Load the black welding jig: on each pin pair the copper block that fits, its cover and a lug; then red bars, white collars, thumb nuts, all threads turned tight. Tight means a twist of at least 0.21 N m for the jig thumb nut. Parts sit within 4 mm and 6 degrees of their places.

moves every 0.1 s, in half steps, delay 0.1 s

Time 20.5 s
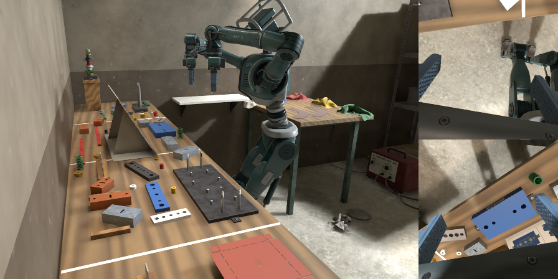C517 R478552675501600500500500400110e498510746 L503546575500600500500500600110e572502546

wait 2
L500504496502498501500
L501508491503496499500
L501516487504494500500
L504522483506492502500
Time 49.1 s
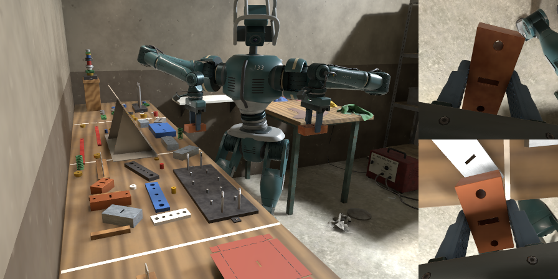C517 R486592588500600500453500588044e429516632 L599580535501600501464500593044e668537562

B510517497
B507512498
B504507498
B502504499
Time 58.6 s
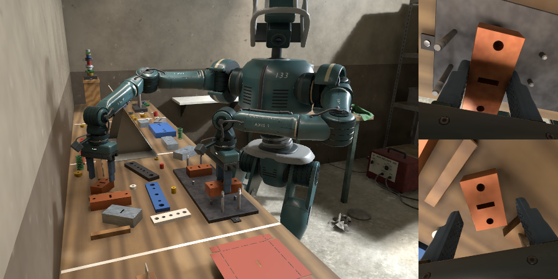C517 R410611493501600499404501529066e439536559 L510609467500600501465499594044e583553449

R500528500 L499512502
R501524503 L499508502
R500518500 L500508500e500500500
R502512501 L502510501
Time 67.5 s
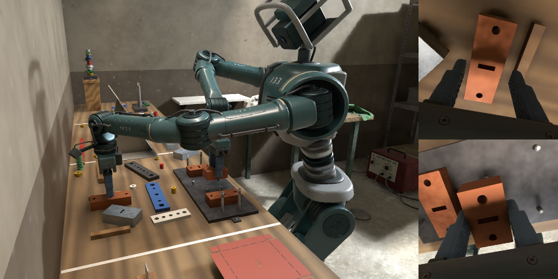C517 R505601486500600500465500594044e496519555 L422611468501600500465500594054e490550435

hold
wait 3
R497496501
L502500501
hold
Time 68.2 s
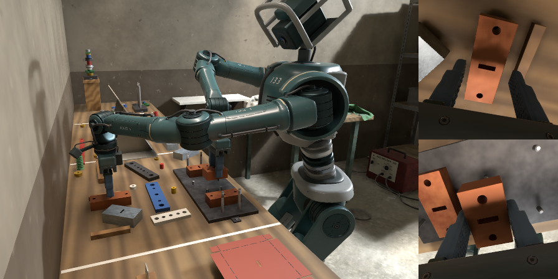C517 R505601486500600500465500594044e496519555 L422611468500600500465500594054e490550435

hold
hold
R502516501501500498500 L501516498
R501536503 L504532498
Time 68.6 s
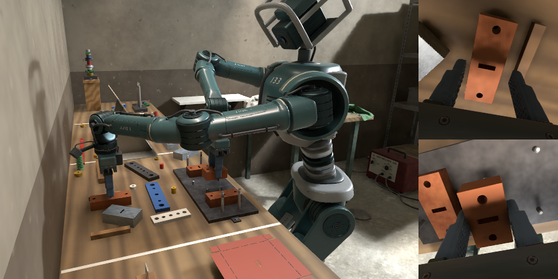C517 R505601486500600500465500594044e496519555 L422611468500600500465500594054e490550435

R501542503 L503538499
R499530502 L500530500
R500520500 L500520500
R502514501 L500514500
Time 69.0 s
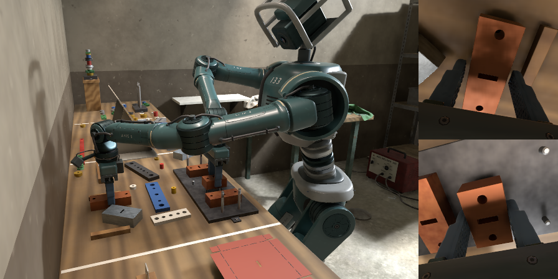C517 R504610487501600500465500594044e495523554 L423618468500600500465500594054e490553436

R501512498 L500508500
R501512498
R500510500
R502508501
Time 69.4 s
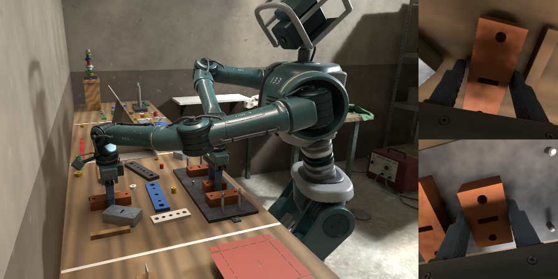C517 R505614487501600500465500594044e495526553 L423620468500600500465500594054e490554436

hold
hold
hold
R500500500500500500527 L500500500500500500460
L500500500500500500460
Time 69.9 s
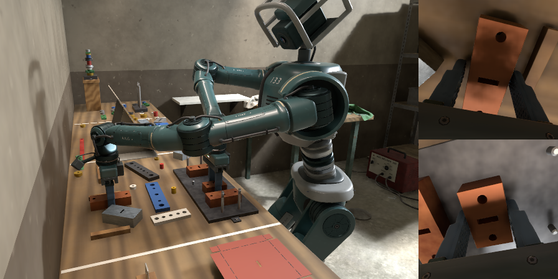C517 R505615487501600500465500594046e494527553 L423620467500600500465500594054e490554436

L500500500500500500460
L500500500498500499460
L500500500498500499490
L500500500500500500490
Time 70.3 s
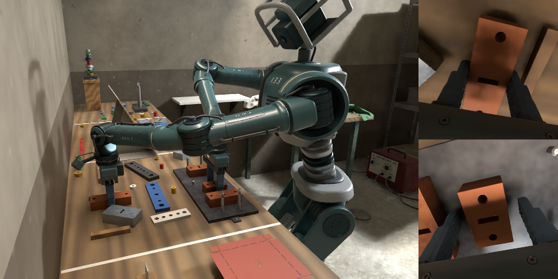C517 R505615487501600500465500594071e494527553 L423620468500600500465500594044e490554436

R500486500 L500490500500500500490
R499458502 L500472500
R491438518500494500500 L500450500e499470487
R483434549500482500500 L499426502
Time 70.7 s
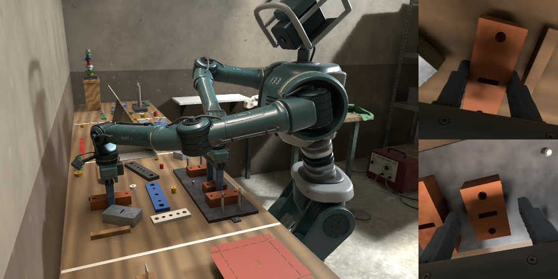C517 R504609487501600500465500594071e495525554 L423618467501600499465501594044e490554436

R471446579500474500500 L503412502
R462462597500468500500 L508412505
R460472603500464500500 L525424513
R459478605503462499500e524488600 L548448521
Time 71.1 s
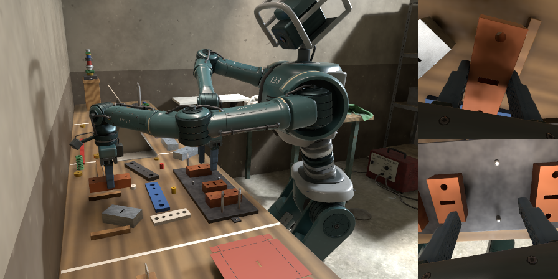C517 R497599503501600499447501585071e496518570 L424603468501600500465500594044e490547433

R458484606503462499500e530492598 L567468529
R458486606502464501500 L572478532
R460488607502464501500 L572484532e509498468
R460490607502462501500 L573486535e510502473
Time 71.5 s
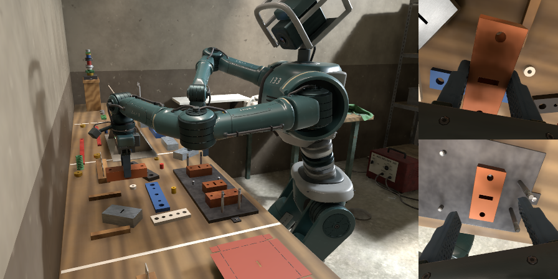C517 R489596525501600500427501568071e502517592 L437598474500600500465500594044e492546424

R460492607503462499500 L572488532e510504478
R459492609503462499500 L573490535500500500500e506504487
R459496609503462499500 L572494532e504504490
R460498607500462500500 L571494534e504500490
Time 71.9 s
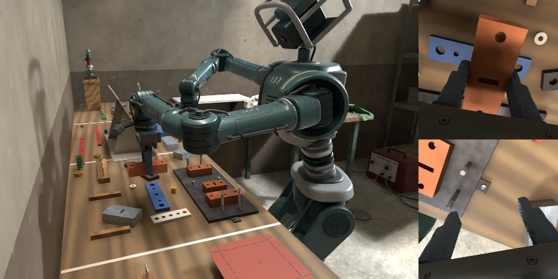C517 R480594547501600500411501546071e512519609 L451597481500600500465500594044e493547419

R460498607500462500500 L572496532e501506498
R460500607503462499500 L571496534e500506504
R460502607503462499500 L571498534e498506506
R461504606502462501500 L569498532e497504508
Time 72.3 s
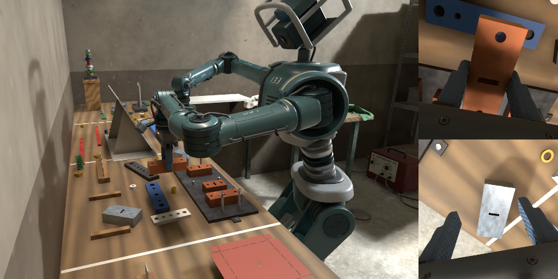C517 R471594569501600500402501520071e521522620 L466598488500600500465500594044e494549419

R461506606500462500500 L572502532e496508514
R460506607501462498500 L572502532498500499500e495508516
R461512606501462498500 L569506532e493508522
R462516604502462501500 L568508531e494512525
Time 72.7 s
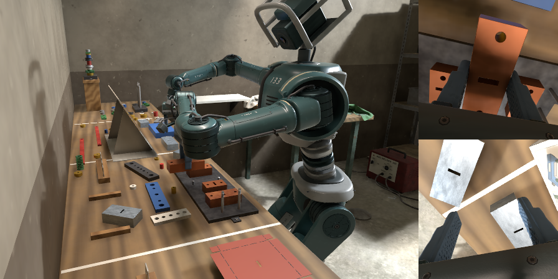C517 R462595591502600500400502493071e526525625 L481599495501600499464501593044e493550421

R463524600502464501500 L562510530e495514523
R465534592502466501500 L557510527e495512523
R473544568500474500500 L544514521e497514519
R486554536500486500500 L534518514e499512513
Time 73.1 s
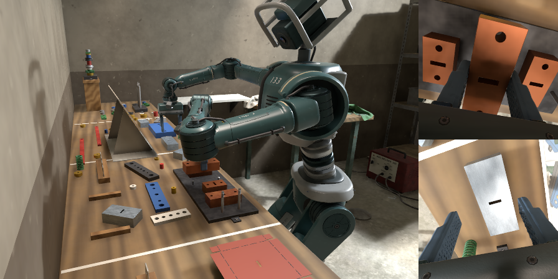C517 R454603612501600500405501468071e525531625 L494604502501600499465501593044e492555427

R496546510502494501500 L521512508e499508509
R500524500 L510502504e500504504
Le499498502
hold
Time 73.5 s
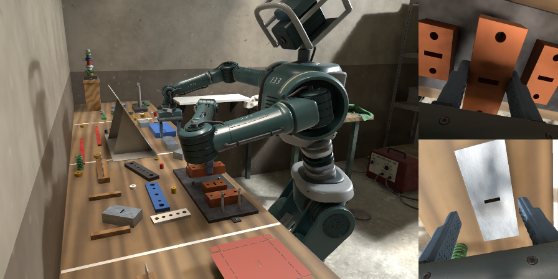C517 R453609613501600501406501465071e524533624 L497606503501600499465501594044e492556428

hold
L500492500
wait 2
L500492500
hold
L500492500
hold
R501500498 L500494500
R498504492497500501500 L500502504
R495512485 L500512507503500499500
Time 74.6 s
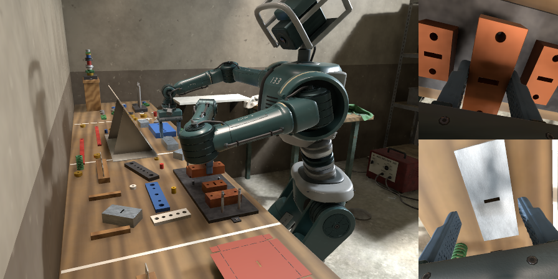C517 R453609613500600501406501465071e524533624 L496607503501600499465501594044e492556428

R496522488497498501500 L500514507
R499528494 L501512503
R500528500 L502508501
R500524500 L502506501
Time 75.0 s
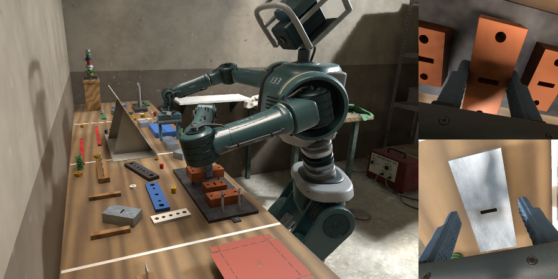C517 R453613611500600499406500465071e523535623 L496611504501600501465500594044e493559428

R501518498 L500506500
R501512498 L500508500
R500506500 L500508500
L500506500
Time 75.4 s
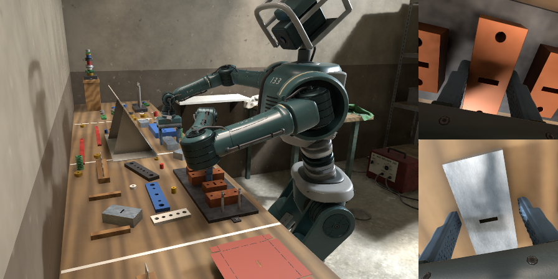C517 R453617611500600499406500465071e522537623 L496614504501600501465500594044e493560428

hold
hold
R502500501500500500460 L502500501500500500527
R502500501500500500460
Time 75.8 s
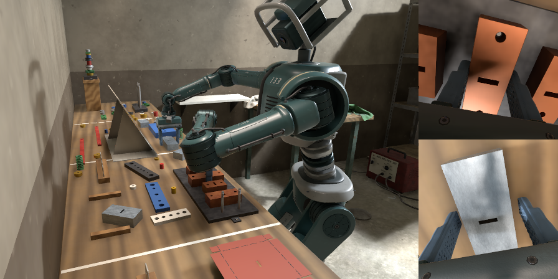C517 R452617611500600499406500465071e522537623 L496616504501600501465500594044e494561428

R502500501500500500460
R500500500500500500460 L501502498
R500500500500500500460
R500500500500500500490
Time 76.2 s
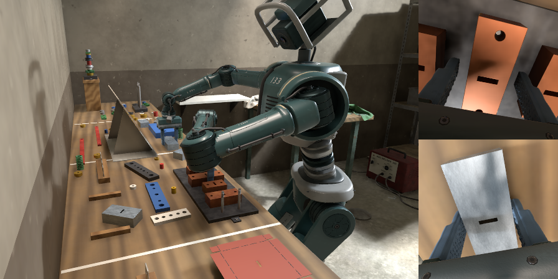C517 R453617611500600499406500465053e522537623 L496616504501600501465499594071e494561428

R500496500500500500490 L500498500
R500470500500500500490 L498484499
R498440499 L497466498e494476498
R499412497500502500500 L490454489500502500500
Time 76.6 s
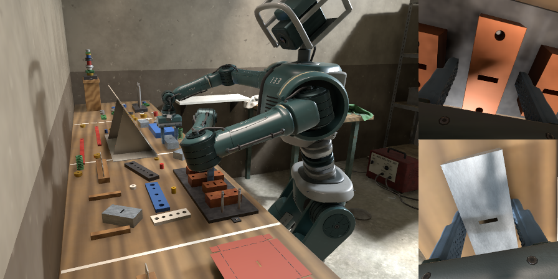C517 R453612611500600499406500465053e523535623 L496613504501600501465500594071e493559428

R505404489500506500500 L481452481500506500500
R518424457500520500500 L468460468500510500500
R528450423500532500500 L456470458500514500500
R536472407500538500500 L447480449500516500500
